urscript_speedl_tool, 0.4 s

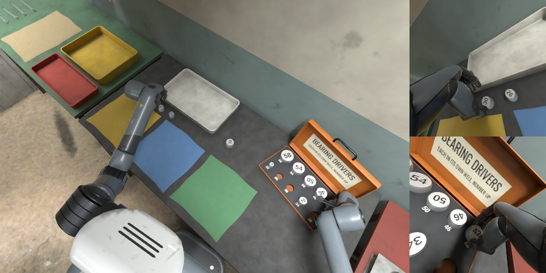R 511 940 209, 0 100 0, 74 0 67, 30, tips 16 24 123, 26 71 125, 6 70 124, -14 43 56. L -215 910 690, 0 100 1, -36 1 -93, 48, tips 17 -14 124, 26 -79 125, 6 -79 125, -13 -40 67. Base. Camera 977, 0 88 48, 100 0 0

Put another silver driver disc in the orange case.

speedl(in_tool([0.000, 0.001, 0.011, 0.00, 0.00, 0.00]), a=5) # right
rq_move(214) # right
set_thumb([0.000, 0.000, 0.000]) # right
set_index([0.000, 0.000, 0.000]) # right
set_middle([0.000, 0.000, 0.000]) # right
set_ring([0.000, 0.000, 0.000]) # right
speedl(in_tool([0.000, 0.000, 0.000, 0.00, 0.00, 0.00]), a=5) # left
rq_move(127) # left
set_thumb([0.000, 0.000, 0.000]) # left
set_index([0.000, 0.000, 0.000]) # left
set_middle([0.000, 0.000, 0.000]) # left
set_ring([0.000, 0.000, 0.000]) # left
set_base([0.000, 0.000, 0.000])
